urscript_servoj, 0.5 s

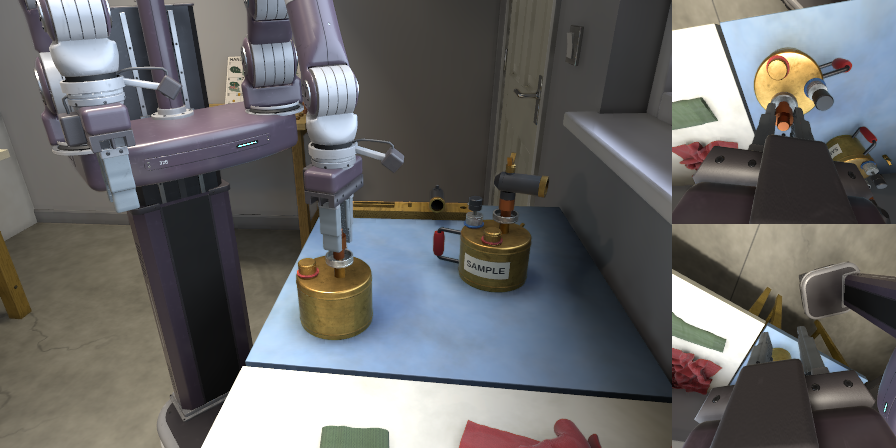R joints 4 -5 31 113 0 41 89, 352 -212 273, 0 0 -100, -100 6 -1, 38. L joints -18 37 16 93 0 34 -137, 463 56 159, -1 0 -100, -43 90 0, 25. Torso joints 789. Base. Camera 997 -320 486, -74 52 -42, 59 80 -5
servoj([0.0755, -0.0823, 0.5335, 1.9762, -0.0059, 0.7080, 1.5577]) # right
rq_move(151) # right
servoj([-0.3152, 0.6486, 0.2719, 1.6255, 0.0070, 0.5991, -2.3862]) # left
rq_move(188) # left
set_torso([0.789])
set_base([0.000, 0.000, 0.0000])

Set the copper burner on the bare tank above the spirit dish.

servoj([0.0754, -0.0832, 0.5335, 1.9770, -0.0059, 0.7079, 1.5579]) # right
servoj([-0.3161, 0.6463, 0.2779, 1.6192, 0.0025, 0.6039, -2.9179]) # left
rq_move(161) # left
set_base([0.000, 0.000, 0.0001])
